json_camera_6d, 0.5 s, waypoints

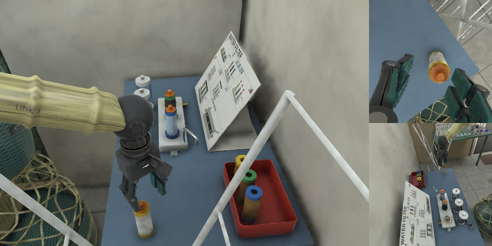R -94 166 695, 3 77 64, -79 41 -46, 60. Camera 721, -3 -78 -63
{"arm": {"position": [-0.094, 0.166, 0.695], "rotation": [0.612, 0.489, -0.622, -0.790, 0.409, -0.456], "gripper": 0.060}}

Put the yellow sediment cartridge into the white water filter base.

{"arm": {"position": [-0.110, 0.173, 0.688], "rotation": [0.615, 0.490, -0.618, -0.789, 0.405, -0.463], "gripper": 0.060}}
